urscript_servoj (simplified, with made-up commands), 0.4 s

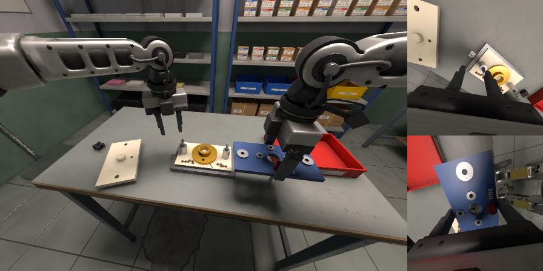R joints 123 48 -110 123 -69 82 -13, 349 -166 145, 0 1 -100, -99 12 0, 95. L joints 108 30 -100 92 -75 88 -102, 466 113 137, 0 0 -100, 30 -95 0, 43. Torso joints 367. Base. Head 1 40. Camera 125 2 400, 76 2 -64, 2 -100 0
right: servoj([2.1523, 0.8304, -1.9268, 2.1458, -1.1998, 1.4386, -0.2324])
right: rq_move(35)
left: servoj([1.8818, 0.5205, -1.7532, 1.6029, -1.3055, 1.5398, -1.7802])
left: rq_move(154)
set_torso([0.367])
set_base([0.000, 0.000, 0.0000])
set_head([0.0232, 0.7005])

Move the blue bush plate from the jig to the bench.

right: servoj([2.0871, 0.9902, -2.0245, 2.2862, -1.3653, 1.3844, -0.2402])
right: rq_move(59)
left: servoj([1.7892, 0.4396, -1.7579, 1.6005, -1.3777, 1.4752, -2.1273])
set_torso([0.368])
